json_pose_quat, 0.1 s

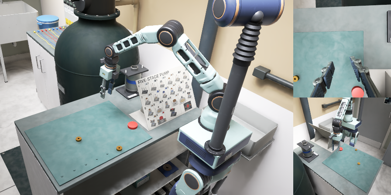R 603 232 170, 16 4 -99, 24 -97 0, 48. Base. Camera -464 911 974, 61 -57 -55, -64 -76 8
{"arm": {"position": [0.603, 0.232, 0.170], "rotation": [0.010, -0.989, -0.123, -0.084], "gripper": 0.048}, "base": [0.000, 0.000, 0.000]}

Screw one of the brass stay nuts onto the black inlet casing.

{"arm": {"position": [0.582, 0.281, 0.156], "rotation": [0.014, -0.981, -0.179, -0.071]}}
